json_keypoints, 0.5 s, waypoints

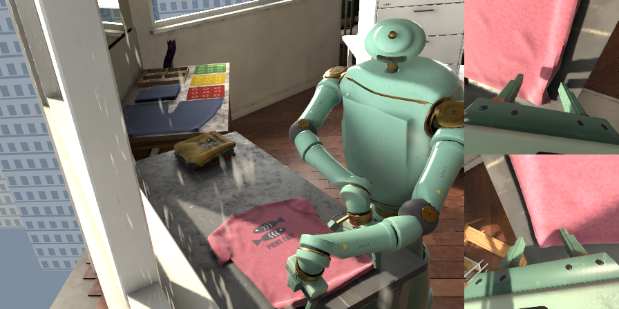R 373 234 834, -1 28 -96, 0 -96 -28, 71. L 616 241 833, -1 -29 -96, 1 96 -29, 72. Base. Camera 1080 864 1676, -39 -80 -47, -88 47 -8
{"right": {"points": [374.2, 201.1, 949.4, 373.5, 277.9, 846.6, 373.4, 190.4, 821.5]}, "left": {"points": [617.4, 275.4, 948.0, 616.4, 284.6, 819.9, 615.9, 196.8, 846.4]}, "base": [0.0, 0.0, 0.000]}

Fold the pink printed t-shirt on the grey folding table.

{"right": {"points": [378.0, 185.2, 1012.9, 377.2, 265.3, 911.2, 377.0, 172.1, 884.1]}, "left": {"points": [611.5, 263.4, 1015.1, 608.5, 288.3, 888.2, 613.9, 193.4, 906.3]}, "base": [0.0, 0.2, 0.000]}
